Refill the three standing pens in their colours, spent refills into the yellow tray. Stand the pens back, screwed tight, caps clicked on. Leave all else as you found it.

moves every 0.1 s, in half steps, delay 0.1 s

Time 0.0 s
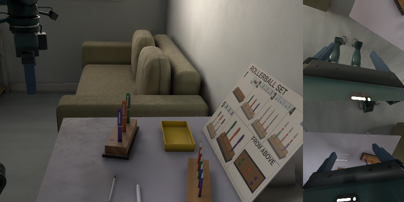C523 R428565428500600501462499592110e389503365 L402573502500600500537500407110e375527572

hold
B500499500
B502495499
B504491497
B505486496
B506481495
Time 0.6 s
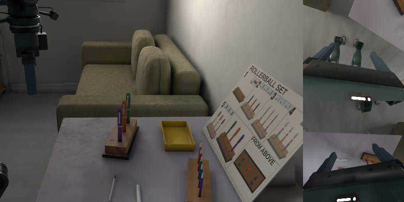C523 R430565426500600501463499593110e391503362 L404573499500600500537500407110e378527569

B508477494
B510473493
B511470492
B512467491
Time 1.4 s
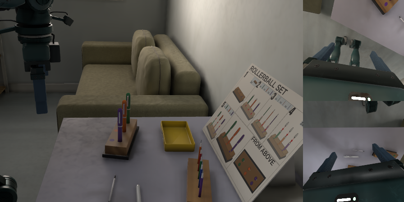C523 R445565400500600501467499594110e403503337 L422573475500600500533500405110e401527544

B514462490
B513462490
B513463490
B512464490
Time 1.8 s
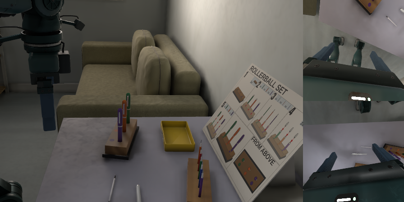C523 R454565384500600501470499595110e410503322 L434573459500600500530500405110e414527529

B512467491
B511470492
B510474493
B508477494
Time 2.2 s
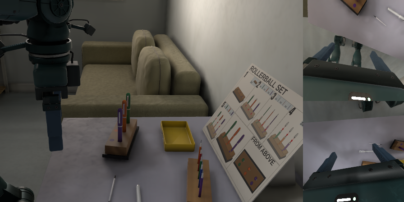C523 R461566369500600501472499596110e416503309 L443573445500600500527500404110e425527516

B507481495
B505486496
B503491497
B502495499
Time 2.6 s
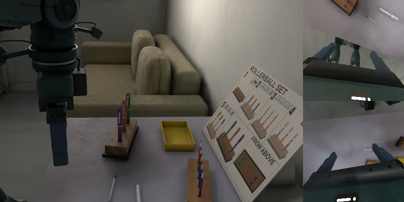C523 R465566361500600501474499596110e418503303 L448573437500600500526500403110e430527510

hold
hold
hold
hold
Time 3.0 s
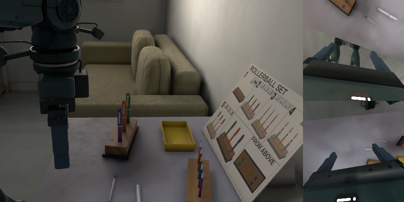C523 R466565361500600501474499596110e419503303 L448573437500600500526500403110e430527510

hold
hold
R500506500 L500506500
R500520500e500518500 L500520500e500518500
R500536500e500536500 L500536500e500536500
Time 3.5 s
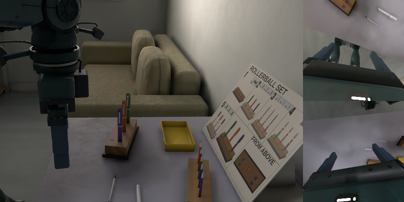C523 R466566361500600501474499596110e419504302 L448574437500600500526500403110e430529510

R500548500e500546500 L500548500e500548500
R500550500e502546500 L500552500e500548500
R500546500e502544500 L500546500e500544500
R500538500e500540500 L500536500e500538500
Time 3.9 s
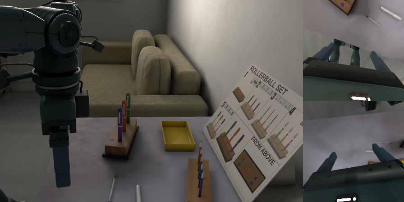C523 R465576361500600501474499596110e419514302 L448584437500600500526500403110e430539510

R500524500e496534501 L500524500e500530500
L500510500
hold
hold
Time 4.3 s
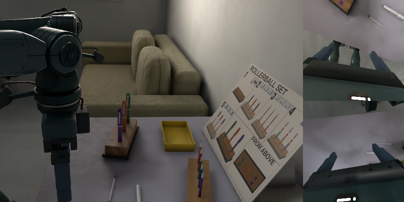C523 R466580361500600501474499596110e418518302 L448588437500600500526500403110e430542510

hold
hold
E507497
E529488
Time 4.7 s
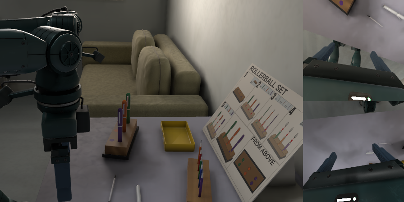C523 R465581361500600501474499596110e419518302 L448588437500600500526500403110e430543510

E558476
E580467
E582467
E560476
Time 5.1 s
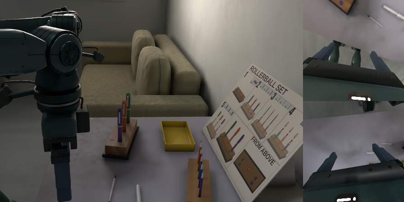C523 R465581361500600501474499596110e419518302 L448588437500600500526500403110e430543510

hold
hold
hold
hold
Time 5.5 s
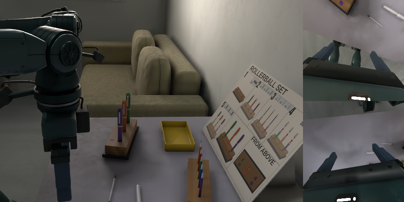C523 R465581361500600501474499596110e419518302 L448588437500600500526500403110e430543510

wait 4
R501502502502502500500
R501506504506506499500
R501510506511510498500e491506494
R502512509513512499500e491504494
R503514513515514499500e491506494
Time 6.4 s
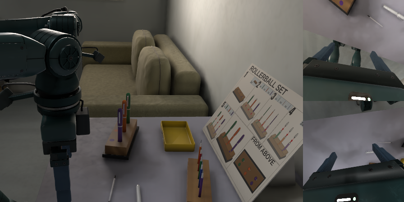C523 R466582362500600506479494597110e417519301 L448588437500600500526500403110e430542510

R504518516518518500500e492514492
R505518520523522499500e486516488
R507518522527524498500e484518488
R508518527529526499500e483522486
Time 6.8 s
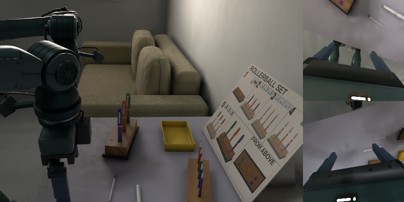C523 R467586366502598520492480598110e415522299 L448588437500600500526500403110e430543510

R509518531533530502500e485526486
R512518536536532503500e487530486
R513516538538534503500e487532486
R517514541540536506500
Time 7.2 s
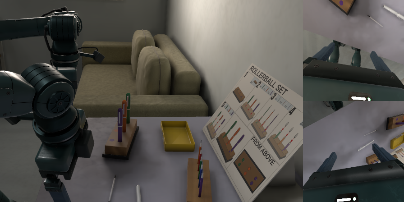C523 R469589373508590543514456589110e412529296 L448588437500600500526500403110e430543510

R518512544542538506500
R520510544545540509500e490536489
R522506545547542511500e492540490
R524502547548540514500e498542491
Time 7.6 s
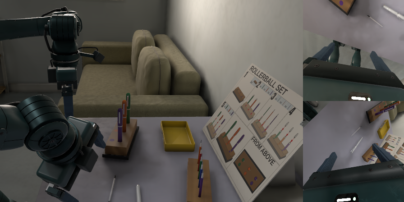C523 R473591382518573566540434563110e410537294 L448588437500600500526500403110e430543510

R524500547548540514500e503540497
R524500545548540516500e507542498
R523500541547540520500e510538500
R523498539547540520500e516534504
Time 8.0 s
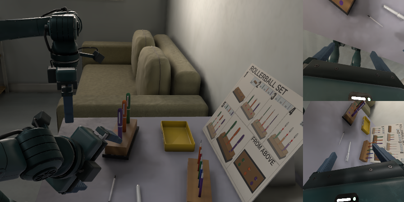C523 R478591392532550580562425523110e412545294 L448588437500600500526500403110e430542510

R522502536546538522500
R521504532544536523500
R520506528541534525500e521538507
R519508525539534524500e528528511
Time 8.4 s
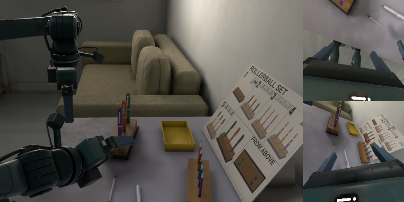C523 R483592399547530583575436481110e415553295 L448588437500600500526500403110e430542510

R518510521536534523500e530518512
R512514517536532523500e535514517
R509520513531530524500e532512514
R507520506528528521500e529512515
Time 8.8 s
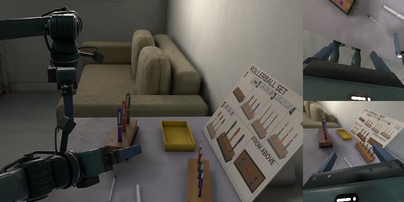C523 R486594403562519576576459449110e422557298 L448588437500600500526500403110e430542510

R506524501524526520500e529508515
R505522497520526517500e529504515
R503522495517524516500e529502517
R502522490515522516500e527494515
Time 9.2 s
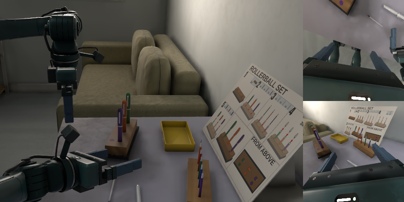C523 R487598404573517566568480430110e428558302 L448588437500600500526500403110e430543510

R501520488513522514500e527496517
R499518485510520509500e524492512
R500518484508518508500e521494513
R500514482507518506500e521492513
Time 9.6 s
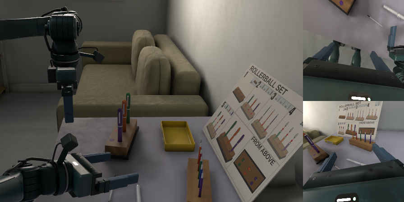C523 R488603401581518556558493419110e433557305 L448588437500600500526500403110e430543510

R500512482505516505500e518490511
R500510482505512505500e512490509
R502508484503510503500e510494509
R501506488501510502500e509498506
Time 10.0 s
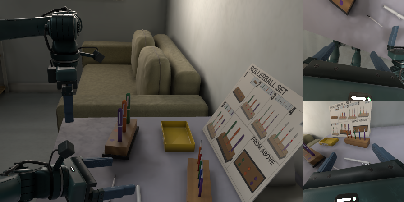C523 R488605397585520548549499413110e436555307 L448588437500600500526500403110e430542510

R500504490501508502500e507498506
R499502494e504494501
hold
hold
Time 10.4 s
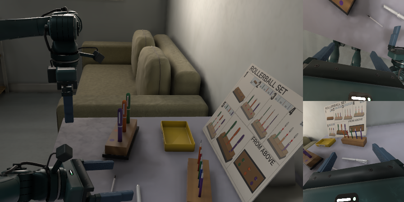C523 R488606395587520544545500411110e437554307 L448588437500600500526500403110e430543510

R500500500
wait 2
R493502527500500500460e519516517 L510498517500490500460
R486504556500500500460e536538538 L520498536500480500460
R477506585500500500460e555552563 L530498553500470500460
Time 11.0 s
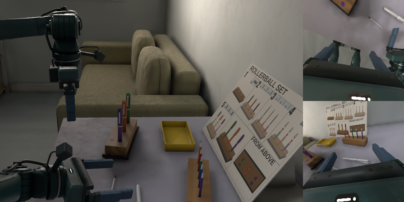C523 R486606401587520545545500411102e441558311 L450588440500600500533500405097e429543512

R474504597500500500460 L534496562500464500460
R472504604500500500460 L537496567500462500460
R474506607500500500460 L537496567500462500460
R474506607500500498460e550546617 L538496565500462500464
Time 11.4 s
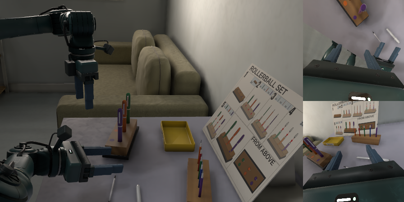C523 R481608422587520544545500411066e454569331 L458587454500600500557500418061e424543521

R472506606500500498467e539542619 L538496565500462500500
R472506606e525540615 L537496567500462500500
R472504604e512538612 L537496567500464500500
R472506604e504534610 L538496565502464500500
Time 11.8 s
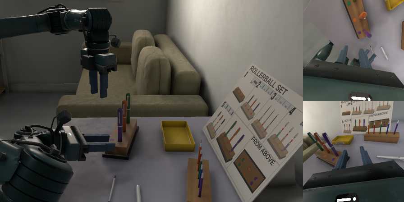C523 R475609444588520544545500411033e460577356 L466586468500600499577500436034e420542527

R472506604e496530610 L538496565502462500500
R472506606e488526608 L538496565500462498500
R472504606 L537496567500462498500
R472506604 L537496567500462500500
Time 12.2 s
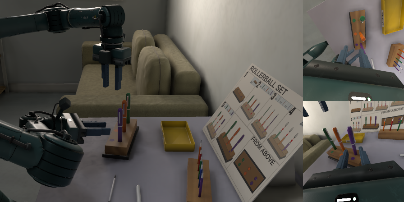C523 R469610467588520544545500411033e457583379 L474585482500600500592500460034e417542530

R481506604 L538498565500462500500
R504512600 L536510562500464500500
R530514590 L533526558502468500500
R541514561 L522538536502478500500
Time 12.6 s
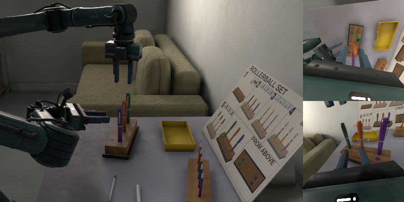C523 R469612488588520544545500411033e451586396 L482587495499600500599501485034e416543531

R539510534 L509540515
R526506512 L501526502500498498500
hold
hold
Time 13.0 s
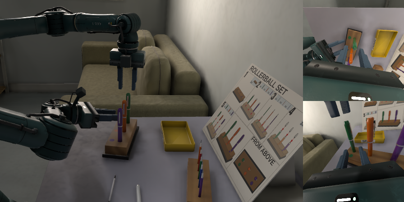C523 R474614493587520544545500411033e450585399 L483593497500600500599500490034e416545531

L500500500
hold
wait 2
R517500508 L502516499
R531502518 L503534497
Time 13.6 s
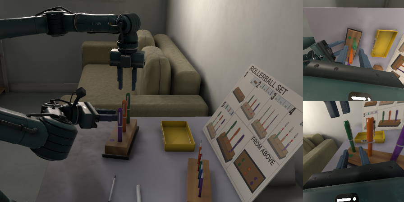C523 R474614493587520544545500411033e450585399 L483593497500600500599500489034e416546531

R538504522 L505544497
R538502522 L505544497
R534502521 L505538497
R529502517 L502532499
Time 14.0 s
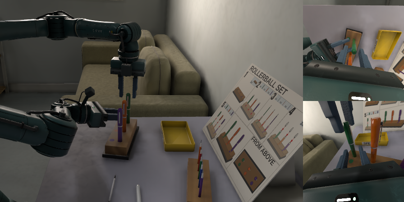C523 R482614497587520544545500411033e449584402 L484602496500600500599500489034e417550531

R516502510 L502518500
L500506500
hold
R500500500498500500468 L500500498500500500466
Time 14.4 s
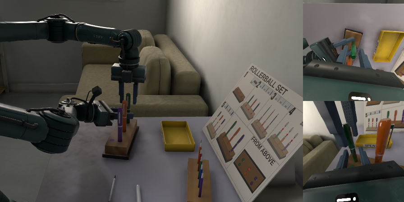C523 R485614499587520544545501411033e449583403 L484605496500600500599500489034e417551531

L500500500
hold
hold
hold
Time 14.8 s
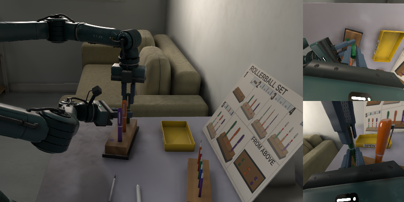C523 R485614499587520544545500411013e449583403 L484605496500600500599500489015e417551531

hold
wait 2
L500484500
L500468500
R499504498 L500454498
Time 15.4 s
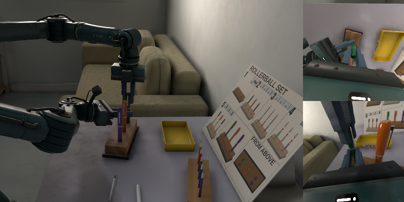C523 R485613499588519544545500411013e449583403 L484604496500600500599500489015e417550531

L500440498
R500504498500500500500 L500430500
L505424497
L533446475
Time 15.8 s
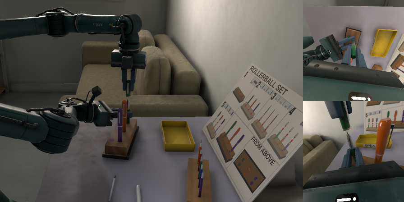C523 R485614499587520545545500411013e449583403 L484589496500600500599500489015e418544530

R500500500 L561480451
L579514437
L583538438
L573566446
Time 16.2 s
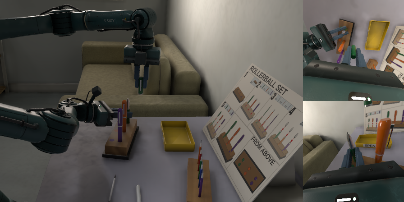C523 R485614499587520544545500411013e449583403 L499589485499600500599501490015e430543511

L556590458
L533608475
L515616491
L504618499
